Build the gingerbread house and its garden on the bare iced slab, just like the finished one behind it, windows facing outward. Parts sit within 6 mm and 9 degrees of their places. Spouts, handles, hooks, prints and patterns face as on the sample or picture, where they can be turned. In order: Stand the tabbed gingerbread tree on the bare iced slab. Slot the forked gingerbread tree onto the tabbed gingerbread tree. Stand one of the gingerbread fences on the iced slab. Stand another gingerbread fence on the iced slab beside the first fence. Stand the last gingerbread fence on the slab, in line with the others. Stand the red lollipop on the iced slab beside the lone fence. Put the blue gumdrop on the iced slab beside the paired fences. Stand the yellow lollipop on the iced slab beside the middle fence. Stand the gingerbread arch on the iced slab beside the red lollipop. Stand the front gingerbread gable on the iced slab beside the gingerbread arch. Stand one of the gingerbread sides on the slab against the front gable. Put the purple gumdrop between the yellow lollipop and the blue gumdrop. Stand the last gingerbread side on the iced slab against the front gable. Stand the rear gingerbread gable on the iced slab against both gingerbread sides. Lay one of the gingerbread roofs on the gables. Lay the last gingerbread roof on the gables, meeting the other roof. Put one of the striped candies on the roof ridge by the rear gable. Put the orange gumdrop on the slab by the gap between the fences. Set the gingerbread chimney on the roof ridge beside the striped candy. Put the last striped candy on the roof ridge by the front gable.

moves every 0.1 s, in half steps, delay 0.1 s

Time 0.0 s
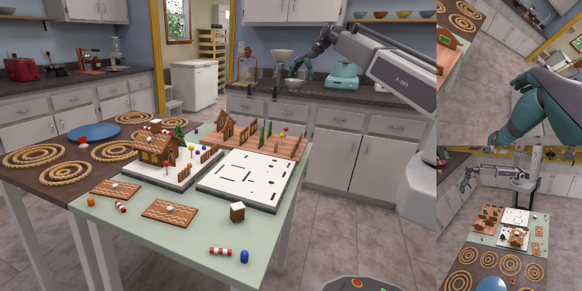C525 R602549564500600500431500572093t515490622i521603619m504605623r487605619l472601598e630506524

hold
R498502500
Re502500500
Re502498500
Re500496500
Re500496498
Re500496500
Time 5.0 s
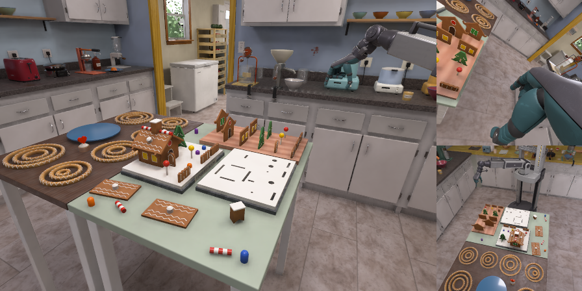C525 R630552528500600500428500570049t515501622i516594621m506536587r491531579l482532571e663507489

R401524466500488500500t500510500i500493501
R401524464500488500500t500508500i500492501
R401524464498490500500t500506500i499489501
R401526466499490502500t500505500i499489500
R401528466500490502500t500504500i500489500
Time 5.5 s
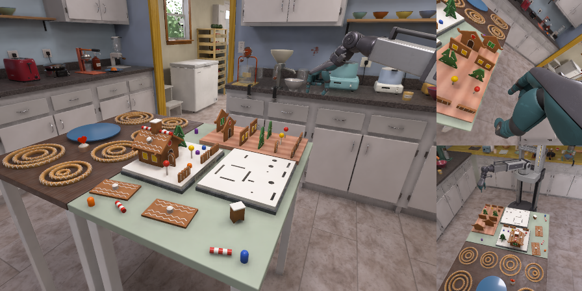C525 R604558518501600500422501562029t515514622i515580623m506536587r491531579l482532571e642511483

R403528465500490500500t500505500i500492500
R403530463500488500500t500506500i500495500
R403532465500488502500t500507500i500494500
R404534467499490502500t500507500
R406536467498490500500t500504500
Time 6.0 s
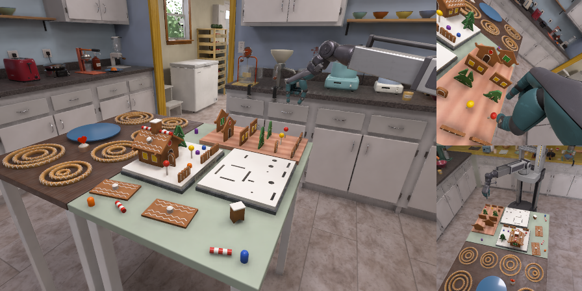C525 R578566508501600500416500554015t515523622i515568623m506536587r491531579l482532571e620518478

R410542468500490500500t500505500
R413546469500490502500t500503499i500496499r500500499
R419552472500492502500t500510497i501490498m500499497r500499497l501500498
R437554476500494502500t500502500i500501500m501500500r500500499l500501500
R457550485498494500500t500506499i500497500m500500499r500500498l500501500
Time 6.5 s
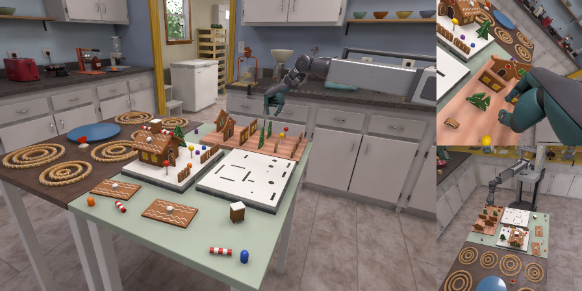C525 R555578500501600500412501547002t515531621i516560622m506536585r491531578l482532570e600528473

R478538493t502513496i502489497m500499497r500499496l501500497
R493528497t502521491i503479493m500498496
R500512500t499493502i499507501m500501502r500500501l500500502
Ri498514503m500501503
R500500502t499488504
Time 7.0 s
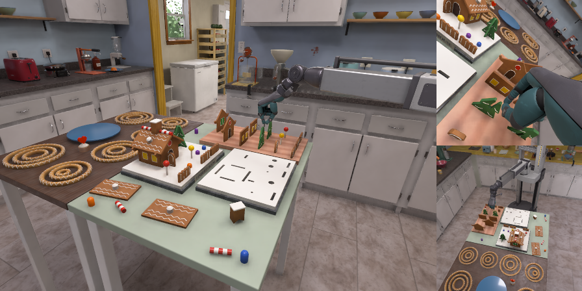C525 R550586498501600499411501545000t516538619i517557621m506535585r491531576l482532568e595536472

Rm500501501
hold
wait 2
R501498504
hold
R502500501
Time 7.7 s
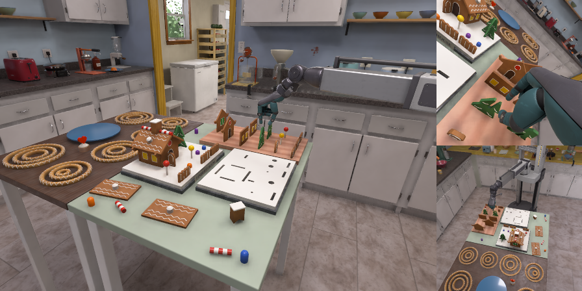C525 R550586498501600499411501545008t515529622i515566623m506537586r491531578l481532570e595536472

hold
Rt500502500
R499512502t500503500i500497500
R498526500502500500500t500505499m500499499r500500499l501500500
R498536500t500501500i500501500m500500501
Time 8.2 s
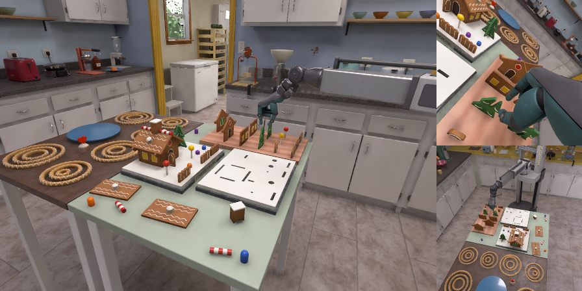C525 R550588498501600500411501545005t515531622i515565623m506537586r491531578l481532570e595536472

R500540500i500499500
R500534502m500500501
R500526502
R500514502
hold
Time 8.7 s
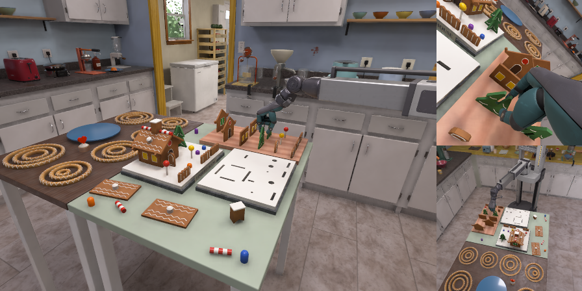C525 R550596498501600500411501545003t515532622i516563622m506536587r491531578l482532570e594544472

hold
Rt500503500i500497500
Rt500505500i501495499
Rt500505500
Rt500505500i501496499
Rt500505500i500499500
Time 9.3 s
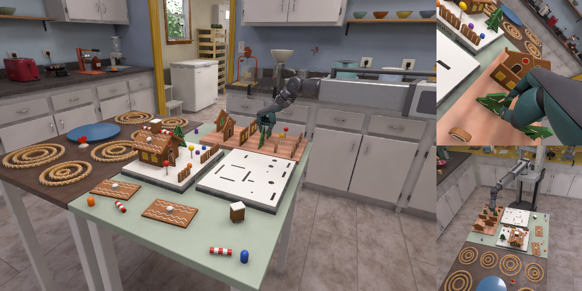C525 R550596498501600500411501545000t515535622i516559622m506536587r491531578l482532570e594545472

Rt500505500i499505501
Rt500502499i499507501
Rt500508497i500499500m500499498r500499498l501500499
Rt501514495i502489498m500498496r500499496l502499496
Rt500499500i500499500m500500499r500500501l500501501
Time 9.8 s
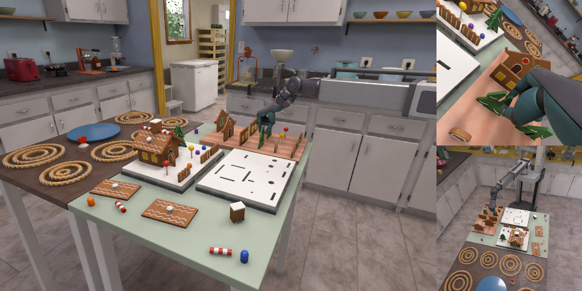C525 R550596498501600500411501545000t515540622i516563622m506536587r491531578l482532570e594545472

Rt499500500i500499500r500501501
Rt500506498i500495499m500499499r500500499l500501501
Rt501511495i502489497m500498496r500499496l501499496
Rl502499496
Rt501512496i502490497m500498496r500499496l502500496
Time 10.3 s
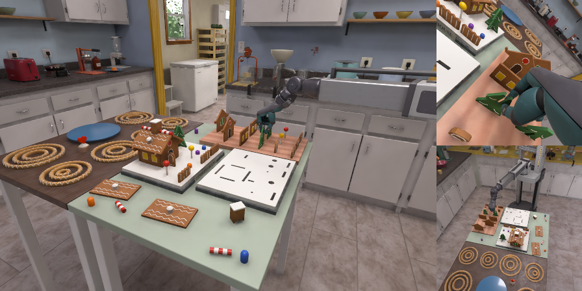C525 R550596498501600500411501545000t516541621i517559622m506536585r491531575l482532567e594545472

Rm501498496r500499496l502500496
Rm501498496r500499496
Rm500498496r500499496l501499496
Rm500499496r500499496l500499496
R500496500
R500486500m500499496r500499496l500500498
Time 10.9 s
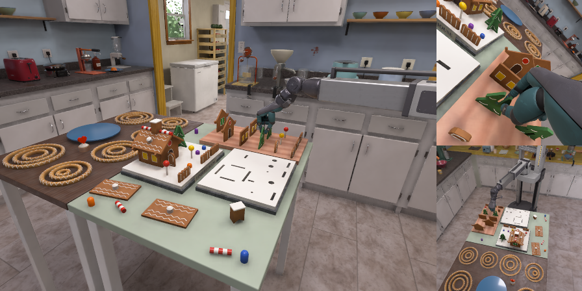C525 R550596498501600500411501545000t516541622i517559622m506535581r492529570l484531560e594545472

R500474502m500499496r500500496l500501498
R502462501
R496460493t500510496i501489497m501499496r500500497
R478466475497500497500
R460476454494500491500m501499496r500500497
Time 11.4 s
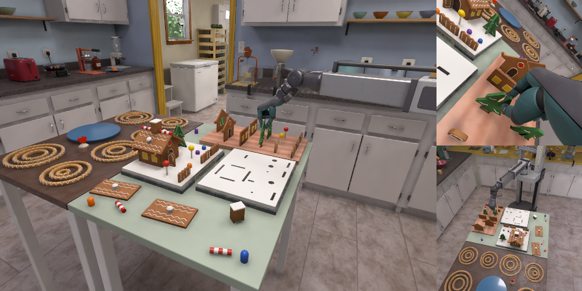C525 R550589498501600500411501545000t516542622i517559622m506534577r492529566l483531557e594539471

R448488438493502487500t501510496m500499496
R442496429492502485500
R439500426490502486500m500499496
R440504428491502488500
R449510440493502489500
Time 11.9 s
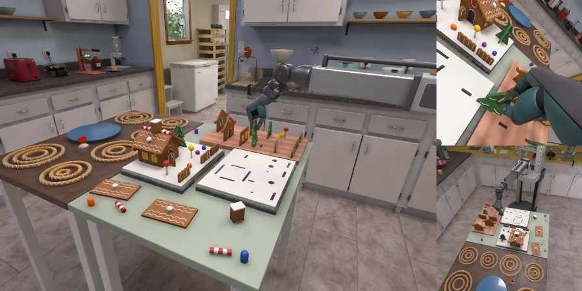C525 R537586481512599494412513546000t515542622i516559622m507533572r492528564l483531556e577533460

R462514453494500491500
R477516473
R489514488498500499500
R498508499
hold
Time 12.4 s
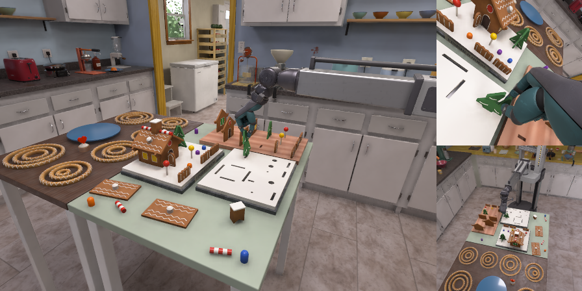C525 R528590470518598490413521545000t515542622i516559622m507533571r492528564l483531556e566535453

hold
R499502504498502500500
R497506507
R497506507498502500500
R497506507
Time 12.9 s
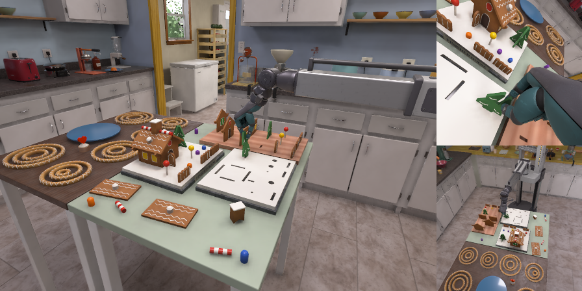C525 R527591470518598489414521546000t515542622i516559622m507533571r492528564l483531556e565536453

hold
R499504502
R499502502
R499502502
R506502501504500507500
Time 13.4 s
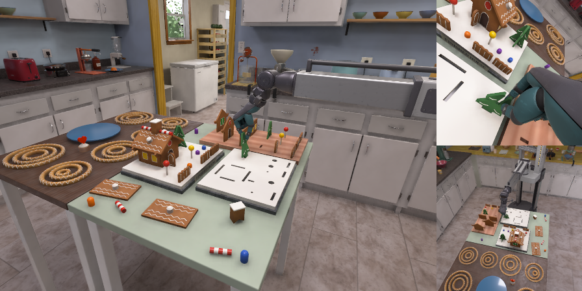C525 R526592471518598488414521546000t515542622i516559622m507533571r492528564l483531556e565537454

R514502497507500513500
R511502495505500511500
R506500499
hold
hold
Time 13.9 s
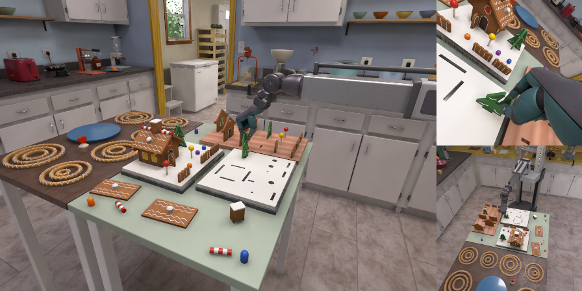C525 R528593470511599492413514547000t515542622i516559622m507533571r492528564l483531556e570539452

R504502499503500505500
R510506498504500509500
R514508497505500511500
R512508497505500511500t501508497i501492498
R508506498504500507500t500503499i500497499r500500499
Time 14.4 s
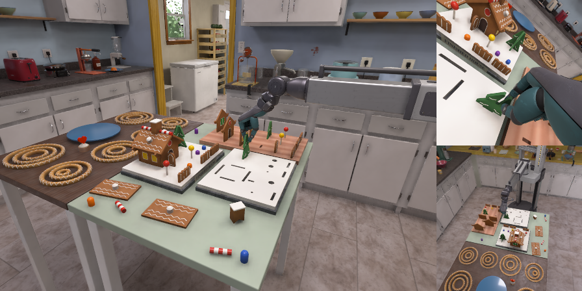C525 R529594469505600495412507547000t515542622i516559622m507533571r492528564l483531556e574541450

Rt500499500i500501500r500500501
Rr499500500
Rt500499500i500501500r500500499
Ri500501500r500500499
Rt500497500i499503501
Rt500491500i499507501m500500504r500500503l500499504
Rt500490500m500501505r500501506l500500504
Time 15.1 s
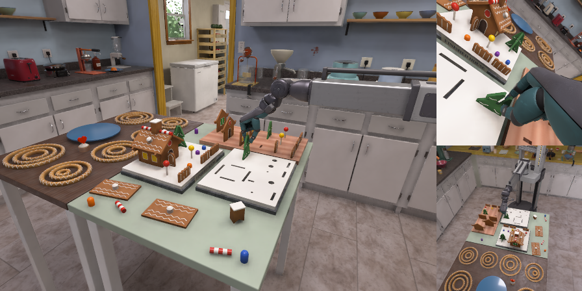C525 R530594469503600496412504547000t515539622i516561622m507533570r492528565l483531557e576542448

Rm499502511l500500506
R500498502i499500500m500501506r499503506l499501507
Ri500499500m500501504r499501504l500500507
R503490503m500501503
R506474509r500501503l500500504
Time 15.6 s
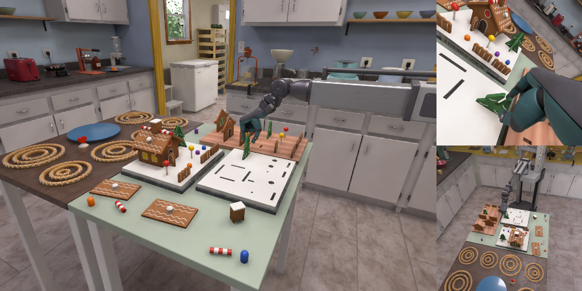C525 R530594469503600496412504547006t515529622i515567623m507534580r491531574l482531565e576542448

R517464527m499502506r500501503
R534464558
R548474581502498501500l500501502
R557482591
R557488593l500501502
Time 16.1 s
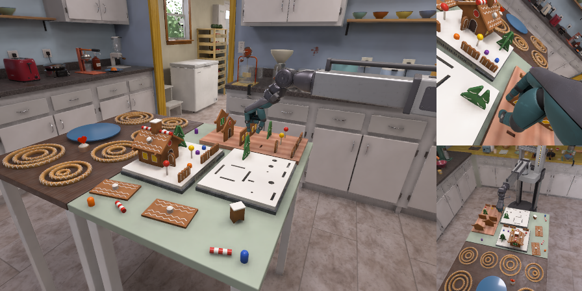C525 R536587480502600497412504547007t515529622i515566623m506536586r491531578l482531569e581536457

R558492595502500501500
R557496593502498501500
R557498593502498501500
R557500593
R557502591502498500500
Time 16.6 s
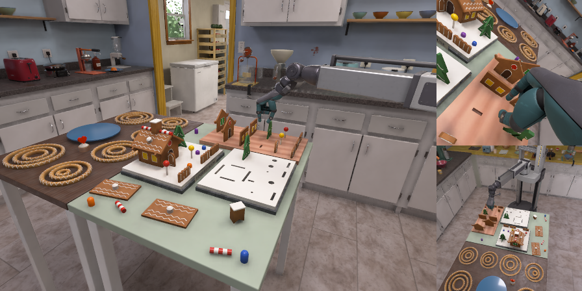C525 R551585504501600498411502546007t515529622i515566623m506536586r491531578l482532570e595535479

R553506586
R545510576502500501500
R534514558502500501500
R523516536
R513514520
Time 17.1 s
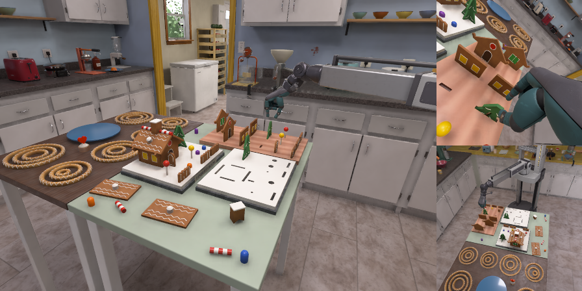C525 R563587525500600499411501545007t515529622i515566623m506536586r491531578l482532570e605537497

hold
hold
hold
R500500502
R500502502t500502500i500498500
R500514502t500504499i500496499l501500500
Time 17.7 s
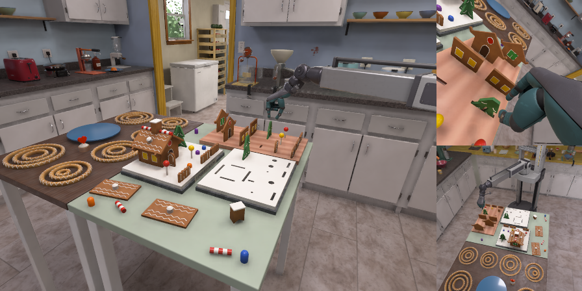C525 R565589528500600500411500545007t515529622i515566623m506536586r491531578l482532570e606538499

R500530500t501508498i501491499m501499497r500499497l501500498
R500542500t500501500i500501500m500500501r500500499l500501500
R500546500t500503499i500499500m500499500l501500500
R500540502t499497501i499503500m500501502r500500501l500501502
R500528502i500501500
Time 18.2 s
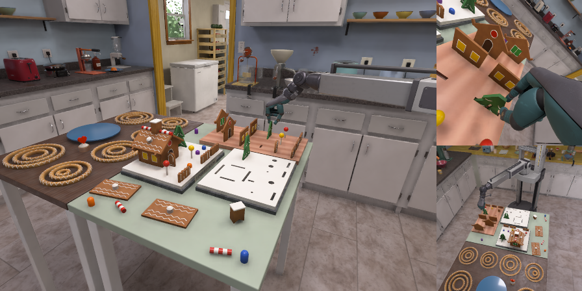C525 R565597528501600500411501545000t515534621i516563622m506536586r491531577l482532569e606545499

R500516500
hold
Rt500499500
Rt500503500i499503500
Rt500505500i500501500
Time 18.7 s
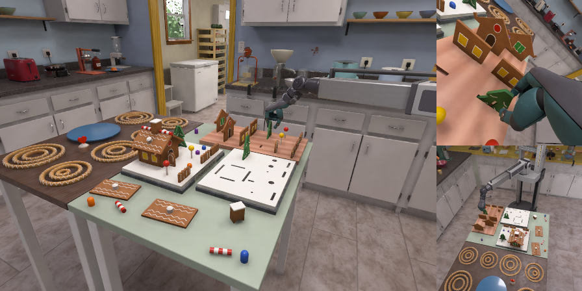C525 R565601528500600500411501545003t515532622i516564622m506537587r491531578l482533571e606549499

R502500501
Rt500504500i500501500
Rt500504500
hold
Rt500504500i499506501
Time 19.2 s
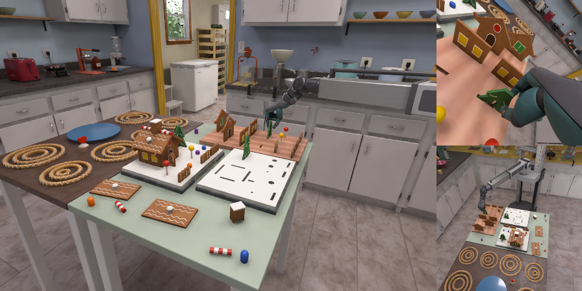C525 R565601528500600500411500545000t515538622i515566622m506537587r491531578l482533571e606549499

Rt500504500
Rt500504500m500499500
Rt500501499i500497500
Rt500505498i501491499m500498497r500499497l501499498
Rt500503499i501494499m500499499r500500499l501500500
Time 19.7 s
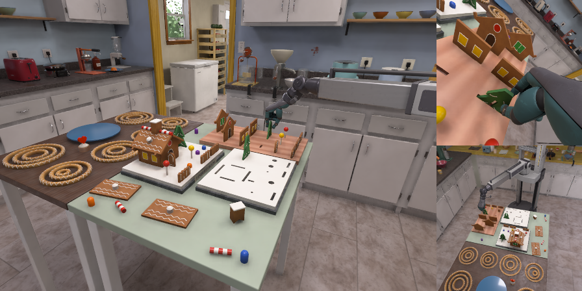C525 R565601528500600500411500545000t515540622i515569623m506537587r491531578l482533570e606549499

Rt500503500i501495499
Ri500499500
Ri500502501l500500501
Ri500502500
Rt499504499i500498500
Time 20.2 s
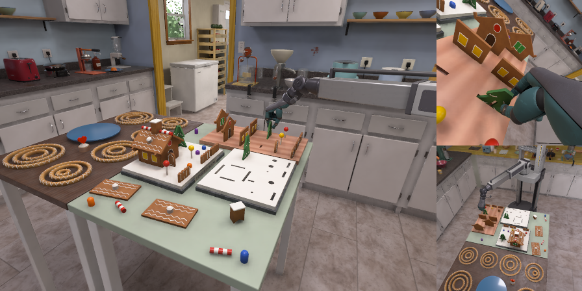C525 R565601528500600500411500545000t516540623i516565623m506537587r491531578l482532570e606549499

Ri500498500
Ri499500500
Ri500499500
Ri501496499
hold
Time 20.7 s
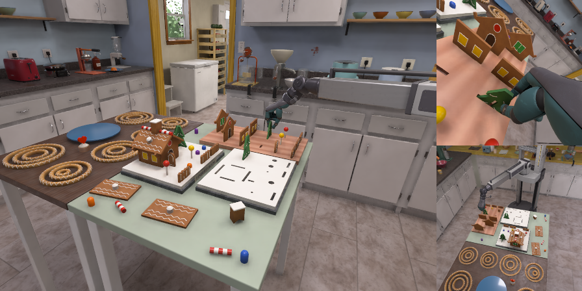C525 R565601528500600500411500545000t515541623i516563622m506537587r491531578l482532570e606549499

Rt499501499
Rt500504498i499504501
Rt501509496i499500500m500498498r500499498l501500498
Rt501513495i501494499m500498496r500499496l502499496
Rm500498496
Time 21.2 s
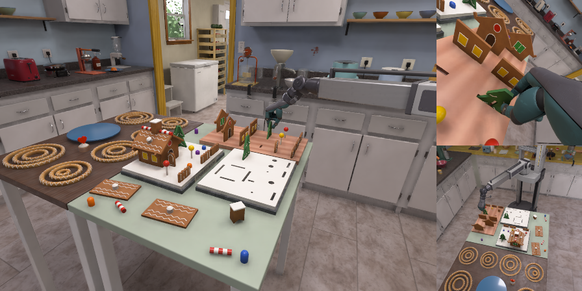C525 R565601528500600500411501545000t516542622i516563622m506537586r491531577l482532569e606549499

Rm500498496r500499496l502499496
Rt500513496i501492498m500498496r500499496l502500496
Ri501492498m501498496r500499496l501499496
Ri501491498m501498496r500499496l501499496
R500494500m501498496r500499496l500499496
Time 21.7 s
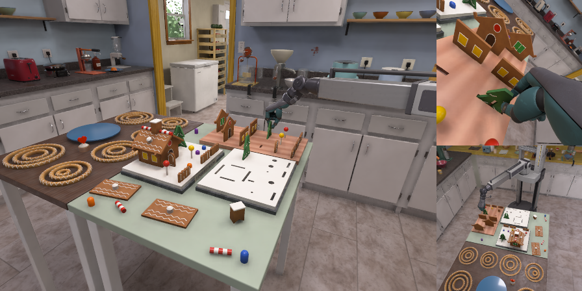C525 R565601528500600500411500545000t516544622i516562622m506536583r492529571l484530562e606549499

R500484500
R500470500t500514495m500499496r500499496
R500456500t500514494r500499496l500501499
R494448491500506500500
R486442475500520500500m500499496r500500497l501501499
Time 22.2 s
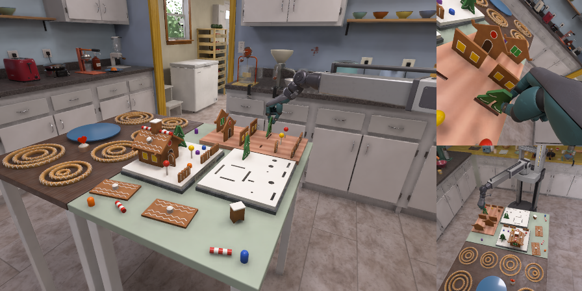C525 R565593527500600500411500545000t516544622i516561622m506537581r492528567l483530558e606544499

R477444454500534500500
R466448436500546500500
R460456425500552500500m501499496r500501497
R458460419500556500500
R458468419498558500500
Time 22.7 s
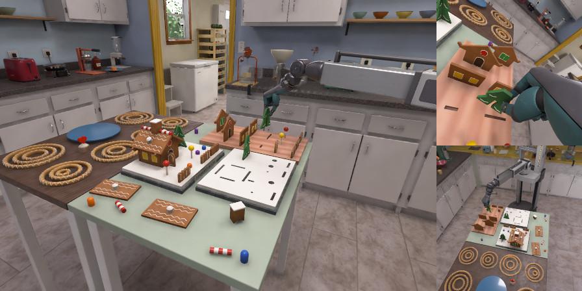C525 R557580512500600500433500574000t516544622i516561622m506536578r492528565l484531557e597532480

R458472419498558500500m500499496
R459474421500558500500
R457478422500556500500
R456480420498558500500
R458482419498558500500t501513494m500498498
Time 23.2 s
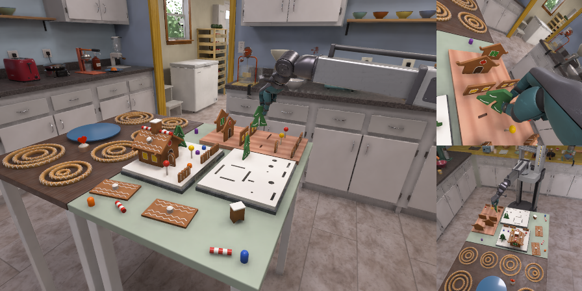C525 R546573490499600500480500598000t516544622i516561622m506536575r492529564l484531557e579525453

R458486419498558500500
R459488421498558500500
R460494427498554499500m501499497
R466498436498546499500
R474506451498536500500
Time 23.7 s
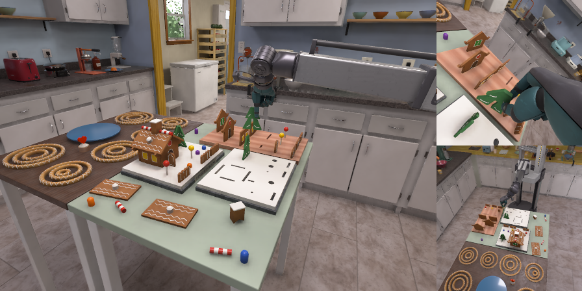C525 R534569468498600501534500594000t516544622i516561622m507534573r492529564l484531557e553522431

R482512469498524500500
R490514484498514499500
hold
hold
hold
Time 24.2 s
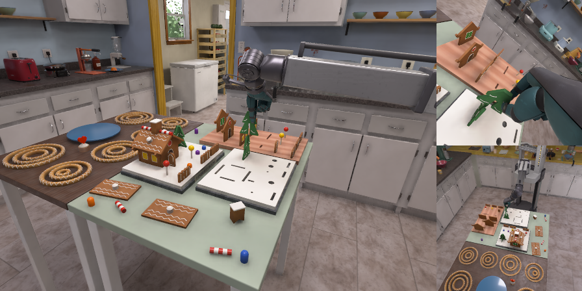C525 R532572463498600500546501589000t516544622i516561622m507534573r492529564l484531557e547523428

R499502502495500505500
R497504503494500510500
R499510502496500507500
R500516502
R500528502
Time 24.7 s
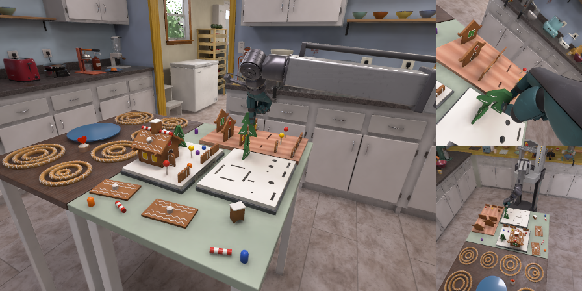C525 R531573463494600497545505589000t516544622i516561622m507534572r492529564l484531557e548523429

R500536502
R500542502
R500540502t502514494m500499498
R500530502
R502520501
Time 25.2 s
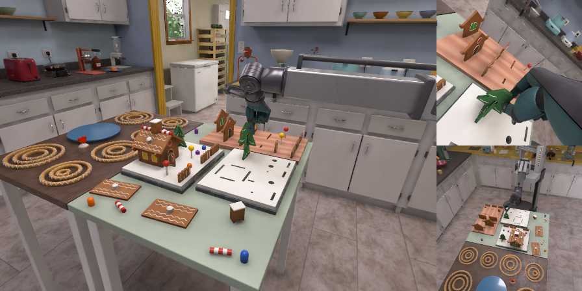C525 R531583463494600497545505589000t516544622i516561622m507534572r492529564l484531557e548531430

R502516501
R500512502
R500506502
hold
hold
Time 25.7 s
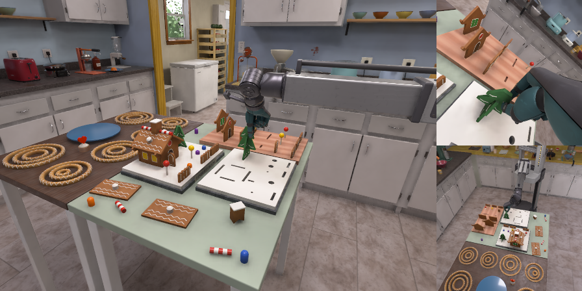C525 R531586463494600497545505589000t516544622i516561622m507534572r492529564l484531557e548535429

R500516502
R500532502
R500538502
R502534501
R502526501
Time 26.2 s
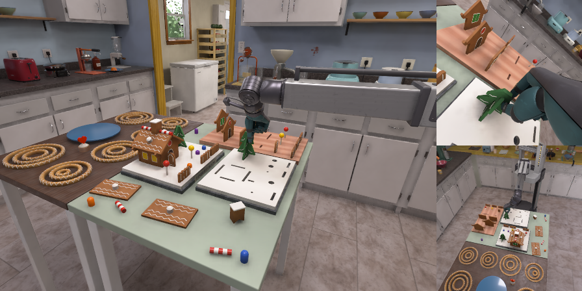C525 R531593463494600497545505589000t516544622i516561622m507534572r492529564l484531557e548541429

R500516502t501511496i501494499
Rt500504499i500498500m500500499r500500499l500500501
Rt500499500i500501500m500500501r500500501l501500500
Rm500499500r499500500l501500500
Rt500499499m500500499r500500499l501500500
Ri500501500m500500499r500500499l499500500
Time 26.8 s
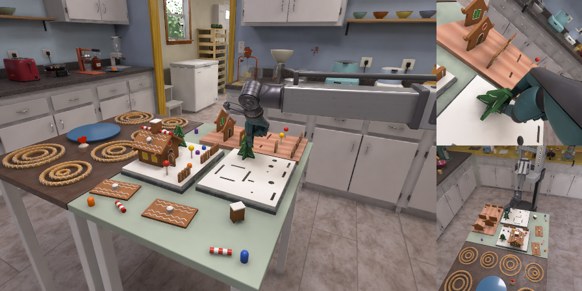C525 R531596463494600497545505589000t516542622i516563622m507534572r492529565l484531556e548543430

Rt500497500i499503501l499500500
Rt500491500i499507501m500500505r500500503l500499504
Rt499488500i499507500m500499508l500500509
Rt499490500i500504500m500501507r499502509l500500506
Ri499500500m500503505l499502509
R502498501i500498500m500503505r499501505
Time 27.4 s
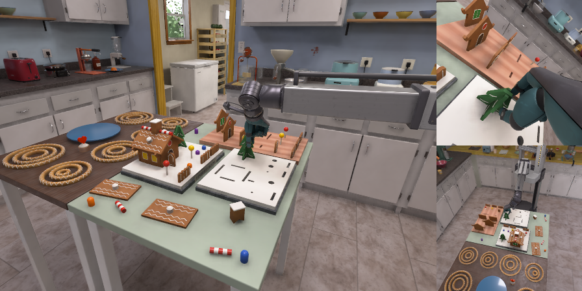C525 R531596463494600497545505589005t515531622i515570623m507534579r492529570l483530562e548543430

R502490501i500497500m500501503r500501503l500501505
R500482502m499500505r500501503l500501503
R500482502
R500488502i500499500l500501502
R500492502
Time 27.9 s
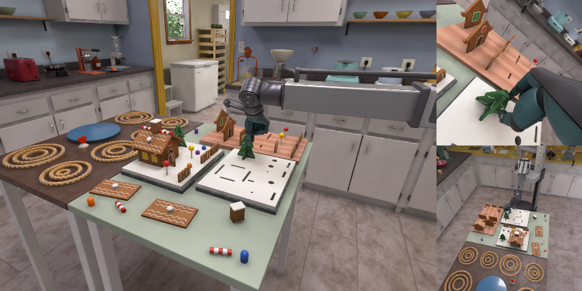C525 R531593463494600497545505589007t515529622i515567623m506536585r492531577l482532569e548541430

hold
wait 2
Rt500499500i500502500m500501501
Rt500491502i500511501m500505509
Rt500477503i504524500m499525529
Rt500468501i507531497m499545534
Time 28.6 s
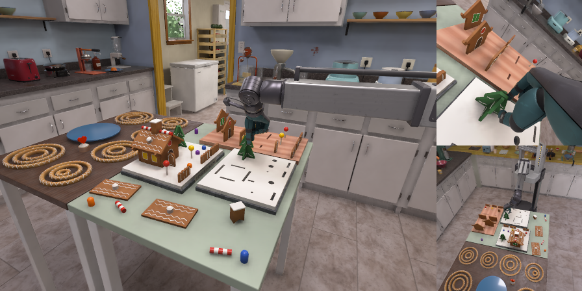C525 R531592463494600497545505589011t515527623i515569623m506537589r492531578l482532570e548540430

Rt500470498i507526496m501554526
Ri505515497m502545510
Rm501528501
Ri501502499
hold
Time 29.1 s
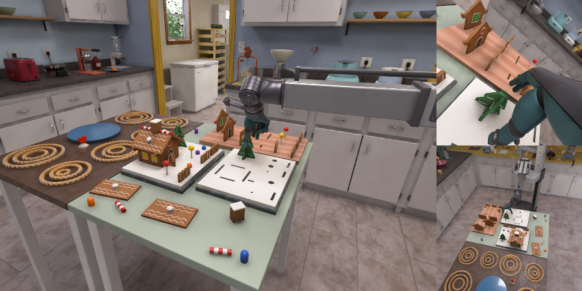C525 R531592463494600497545505589093t515491623i523603619m506601624r492531578l482532570e548540430

R510500508500494500500t500503500i500497501m500497500
R523500519500486500500t500507500i500493502m500492500
R543498533500472500500t500510500i500491503m500489500
R560496545502460500500t500510500i500490503m500489500
R573496555502452500500t500510500i500491502m500490500
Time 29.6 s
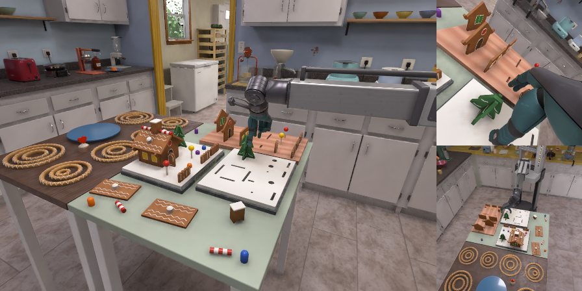C525 R535592467495600496535505593086t515497622i523597621m506598623r492531578l482532570e555540432

R578496560501448498500t500511500i500491501m500489500
R578496560501446498500t500510500i500490501m500489500
R578496560502446500500t500508500i500490500m500489500
R578496560502448500500t500506500i500490500m500489500
R578496560502448500500t500505500i500492500m500489500
